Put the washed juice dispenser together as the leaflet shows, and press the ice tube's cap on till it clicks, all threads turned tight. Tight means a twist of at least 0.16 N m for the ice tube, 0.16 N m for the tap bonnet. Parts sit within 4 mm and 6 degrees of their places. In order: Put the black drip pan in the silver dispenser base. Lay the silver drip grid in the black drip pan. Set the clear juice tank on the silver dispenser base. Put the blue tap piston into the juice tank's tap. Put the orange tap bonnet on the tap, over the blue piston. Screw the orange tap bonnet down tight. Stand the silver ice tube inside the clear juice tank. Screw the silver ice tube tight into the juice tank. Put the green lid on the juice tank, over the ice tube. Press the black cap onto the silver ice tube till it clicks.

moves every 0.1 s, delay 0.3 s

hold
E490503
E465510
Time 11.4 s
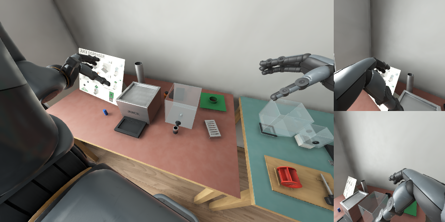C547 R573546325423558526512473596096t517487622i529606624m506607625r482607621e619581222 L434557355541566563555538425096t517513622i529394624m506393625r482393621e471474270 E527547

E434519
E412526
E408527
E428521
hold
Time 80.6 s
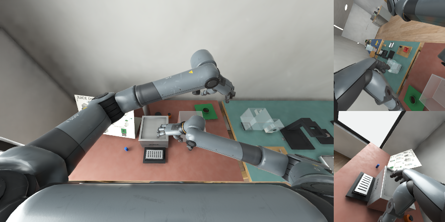C555 R502662319494600503404493526096t517477617i530617618m506617619r481617615e603600267 L556604347509593534404500527096t517513622i529394623m506393625r482393621e449579311 E500555

L500497494
R500497499 L500497499
R500493503e500492500 L500493503e500492500
R500485503e500483500 L500485503e500483500
R500477500e500478500 L499477500e500478500
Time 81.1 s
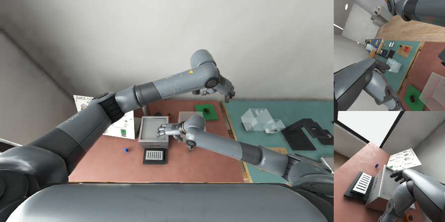C555 R502663318494600503404493526096t517477617i530617618m506617619r481617615e603600265 L556605347509594534404500527096t517513622i529394623m506393625r482393621e449579309 E500555

R500472497e501477501 L499472497e500476501
R499475498e501478501 L500475497e500478501
R500479500e500480500 L500479500e500480500
R500481501e500480500 L500482502e500480500
R500482501e500480500 L500482502e500480500
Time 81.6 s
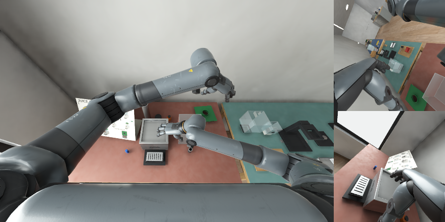C555 R502661317494600502404493526096t517477617i530617618m506617619r481617615e603600264 L556604346509594533404500527096t517513622i529394623m506393625r482393621e449578308 E500555

R500481500e500480500 L500481500e500480500
R500483499e499481499 L500482499e500482499
R500489499e498485499 L500489498e500486498
hold
hold
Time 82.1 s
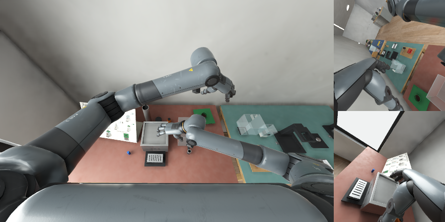C555 R502661317494600502404493526096t517477617i530617618m506617619r481617615e603599264 L556604346509594533404500527096t517513622i529394623m506393625r482393621e449578308 E500555

hold
L500499501
hold
R499501499 L500500499
R499506499e500507500 L500506499e500507500
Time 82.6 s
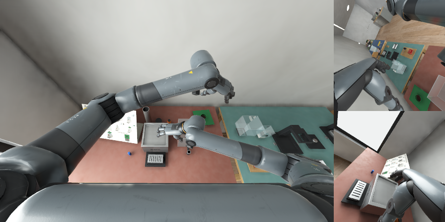C555 R502663318494600502404493526096t517477617i530617618m506617619r481617615e603600264 L556606346509594533404500527096t517513622i529394623m506393625r482393621e449579308 E500555

R500514500e501515500 L499514500e500515500
R501521501e500520500 L499521501e500521500
R500526501e499522500 L500526501e500522499
R500524500e499521500 L501524500e500521500
R500520499e500520500 L500521499e500520500
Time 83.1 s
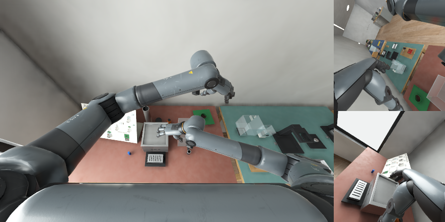C555 R502663318494600502404493526096t517477617i530617618m506617619r481617615e602600265 L556606347509594533404500527096t517513622i529394623m506393625r482393621e449579308 E500555

R500519499e500520500 L500519499e500520500
R500519499e500520500 L499519499e500520500
R500519500e500520500 L500519500e500520500
R500518501e500519500 L500518501e500519500
R500513500e501518501 L500513500e501517501
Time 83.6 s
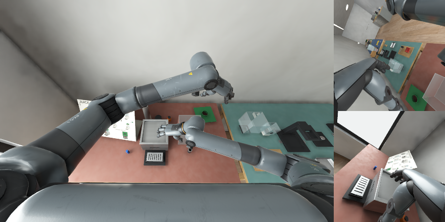C555 R502665318494600502404493526096t517477617i530617618m506617619r481617615e602601264 L556607346509594533404500527096t517513622i529394623m506393625r482393621e449580308 E500555

R500506500e502511501
R500500500
L500499500
hold
hold
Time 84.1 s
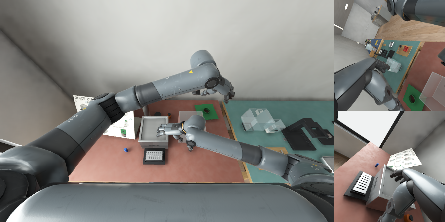C555 R502663318494600502404493526096t517477617i530617618m506617619r481617615e603600264 L556605346509594533404500527096t517513622i529394623m506393625r482393621e449579308 E500555

L500500500
R500496500e500495500 L500496500e500495500
R500489500e500488500 L500489500e500488500
R500481499e500482500 L500481499e500481500
R500476499e501479500 L500475499e500478501
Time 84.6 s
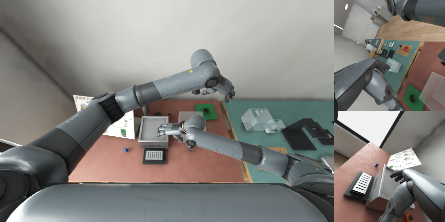C555 R502662318494600502404493526096t517477617i530617618m506617619r481617615e603600264 L556605346509594533404500527096t517513622i529394623m506393625r482393621e449579308 E500555

R500474500e501478500 L500474499e500477501
R500477500e500479500 L500477500e500479500
R500481500e500480500 L499481500e500480500
R500482500e500480500 L500482500e500481500
R499481500e500480500 L500481500e500481500
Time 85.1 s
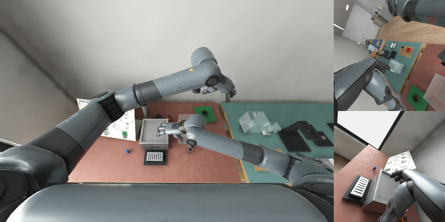C555 R502661318494600503404493526096t517477617i530617618m506617619r481617615e603601265 L556603346509594533404500527096t517513622i529394623m506393625r482393621e449579308 E500555

R499480500e500480500 L500480500e500480500
R500483500e499481499 L500483500e500481499
R500491500e498486499 L500491500e499487499
hold
hold
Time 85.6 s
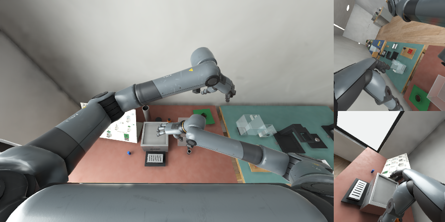C555 R502661318494600502404493526096t517477617i530617618m506617619r481617615e603601265 L556604346509594533404500527096t517513622i529394623m506393625r482393621e449579308 E500555

hold
hold
hold
R500501499 L499501499
R500507499e500507500 L499506499e500508500
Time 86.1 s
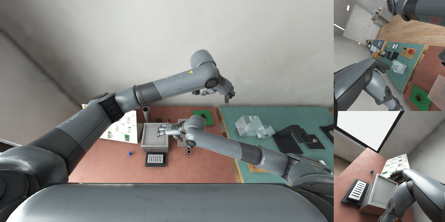C555 R502663318494600502404493526096t517477617i530617618m506617619r481617615e602600264 L556606346509594533404500527096t517513622i529394623m506393625r482393621e449579308 E500555

R500515500e500516500 L500515500e501516500
R500522500e500521500 L501522500e500521500
R500526501e499522500 L501526501e500523499
R500523501e499521500 L500523501e500522499
R500520499e500520499 L499521499e500521500
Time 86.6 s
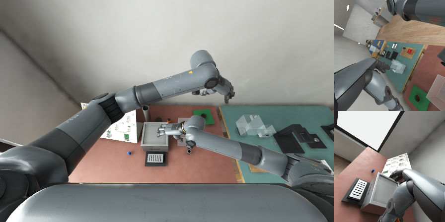C555 R502663318494600502404493526096t517477617i530617618m506617619r481617615e603599265 L556606347509594533404500527096t517513622i529394623m506393625r482393621e449578308 E500555

R500519499e500520499 L499520499e499520500
R500519499e500520500 L499519499e500519500
R500518500e500519500 L500518500e500519501
R500517500e501519501 L500517500e500518501
R500513500e502518501 L500513500e501517501
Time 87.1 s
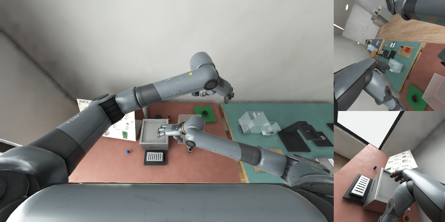C555 R502665318494600502404493526096t517477617i530617618m506617619r481617615e602600264 L556607347509594533404500527096t517513622i529394623m506393625r482393621e449579308 E500555

R500506500
hold
hold
L500501499
hold
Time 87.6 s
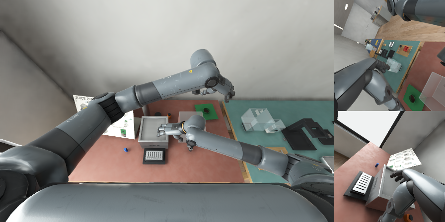C555 R502662318494600502404493527096t517477617i530617618m506617619r481617615e603600264 L556605346509594533404500527096t517513622i529394623m506393625r482393621e449579308 E500555

R500500500
R500496500e500496500 L500496501e500496500
R500488500e500489500 L500488500e500488500
R500481500e500482500 L500480499e500481500
R500476499e501478501 L500475499e500477501
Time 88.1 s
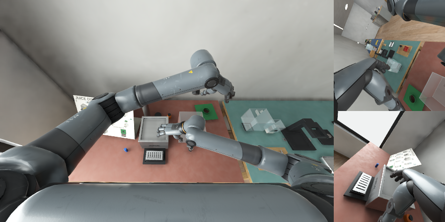C555 R502663318494600502404493526096t517477617i530617618m506617619r481617615e603600264 L556605346509594533404500527096t517513622i529394623m506393625r482393621e449579308 E500555

R500475499e501478501 L500475500e500478501
R500478500e500480500 L500479500e500480500
R500480500e500480500 L500481500e500480500
R500481500e500480500 L500481500e500481500
R499481500e499481500 L499481500e500481500
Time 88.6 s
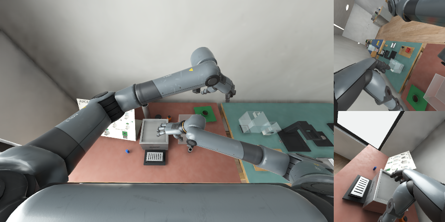C555 R502661318494600502404493526096t517477617i530617618m506617619r481617615e603600265 L556603347509594533404500527096t517513622i529394623m506393625r482393621e449578308 E500555

R499482500e499481500 L499481500e500481500
R500485500e499481500 L500484500e500482499
R500492500e499487499 L500492500e500488499
hold
R500500500
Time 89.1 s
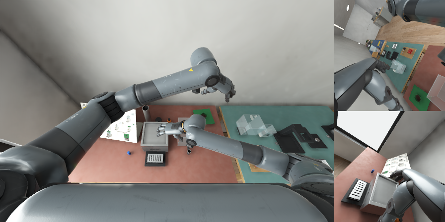C555 R502661318494600502404493527096t517477617i530617618m506617619r481617615e603601265 L556604347509594533404500527096t517513622i529394623m506393625r482393621e449580308 E500555

hold
hold
L500499499
Rt500501500i500499500
Rt500503502i500496503m500498502r501487503
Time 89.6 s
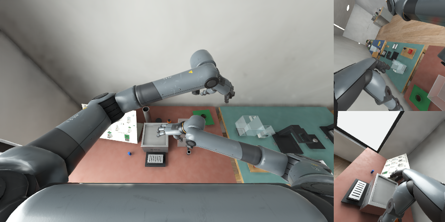C555 R502663318494600502404493526096t517477617i530617618m506617619r481617615e602600264 L556606347509594533404500527096t517513622i529394623m506393625r482393621e449579308 E500555

Rt500507504i499493505m500494504r504451498
Rt500510505i499491505m500492505r506431474
Rm500492504r504444451
Rr502474460
hold
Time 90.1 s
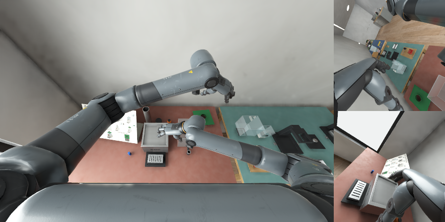C555 R502663318494600502404493526096t517481619i530612621m506613622r484581617e603600264 L556605346509594533404500527096t517513622i529394623m506393625r482393621e449579308 E500555

Rr500499493
Ri500499500m500499500r500500495 Lt500499500i500501500m500501500r500501500
R506501499501499500500t499506501i499494501m500493500r500500496 L493501501500499500500t500494502i499506501m500507500r501507500
R515502499502498499500t499511502i499489501m500488500 L482502501500498500500t500489501i499511501m500512500r501512500
R524503499503498499500t500510501i499490500m500488500 L471504502499497500500t500486501i499514501m500512500r501512500
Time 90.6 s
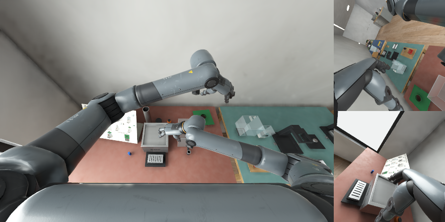C555 R502663318494600502404493526096t517487622i529606624m506607625r487540570e603600264 L556605346509594533404500527096t517513622i529394624m506393625r482393621e449579308 E500555

R532503498503497499500t500512500i499493499m500488500 L463505502499496500500t500488500i499512500m500512500r501512500
R537504498504496498500t500511500i499493499m500488500 L459508502500496500500t500489500i499511500m500512500r501512500
R539504498505496498500t500511500i499491499m500488500 L458512502500495500500t500488500i499511500m500512500r501512500
R541505499505496498500t500513500i499490500m500488500 L459518503499495500500t500487500i499512500m500512500r501512500
R542505501505496498500t500511500i499488500m500488500 L462524502499495501500t500489500i499511500m500512500r501512500
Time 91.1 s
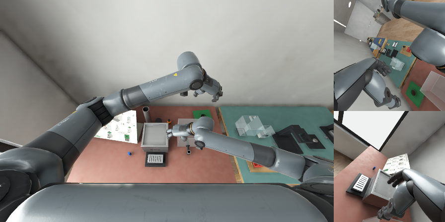C555 R512664317495600506403494523075t517500624i528591625m506593625r487540567e609594261 L545607347508594533403500522072t517498624i528410625m506408625r483408621e438582306 E500555

R541505504505496498500t500510500i499489500m500495500 L469531501499495501500t500492500i500505500m500505500r500505500
R540505507505496498500t500502500i500495500m500495500 L476537501499495500500t500498500i500504500m500505500r500504500
R538505513506496498500t500502500i500497500 L484541500499495500500t500498500
R535505519506495498500t500500499m500499500 L490544499500496500500t500498500i500503500m500502500
R530504526505495498500t500505499i500496499m500498499r500500499 L496545499500496500500t499500500i500501500
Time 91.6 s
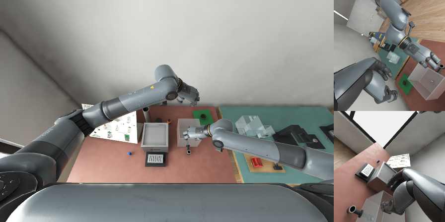C555 R537667319498599517401495514039t517519624i526574625m506575625r487540567e620579257 L522621348505594533401500512038t517480624i526426625m506425625r485426621e421590298 E500555

R524504533505495498500t500502500i500499500m500499500r500501500 L500546499500496501500t500499500
R518504536505496498500t500503500i500499500m500498500r500500499 L502546499500497500500t500499500i500499500
R515505537505496498500t500500501i500502500m500501500r500500501 L502546499500497500500
R512509533504497498500i500501500m500501500 L502545498500497500500
R509513526504497498500t500499500 L502544498500497500500
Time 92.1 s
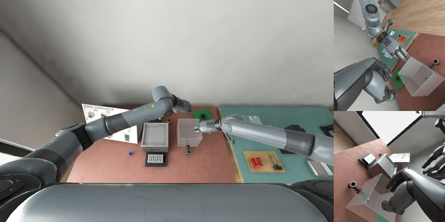C555 R553669333499596527400498505033t517522623i526571624m506571624r487541566e621571262 L519645347501595533400500504034t517479624i526429625m506428625r485427621e418599289 E500555

R506515516 L501542498500498500500
R503515507 L501537499
R501510502 L500530499500499500500
L500522499
L500512499
